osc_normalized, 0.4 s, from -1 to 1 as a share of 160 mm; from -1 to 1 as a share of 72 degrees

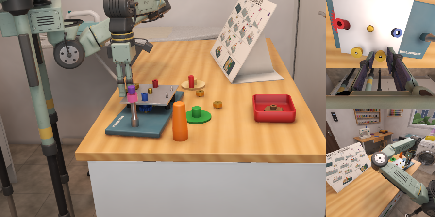R 387 -345 78, 0 0 -100, -36 -93 0, 33. Base. Camera 253 -1428 473, 20 90 -40, 97 -24 -6

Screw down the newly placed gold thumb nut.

[0.000, 0.000, 0.000, 0.000, 0.000, 0.610, 0.69, 0.000, 0.000, 0.000]
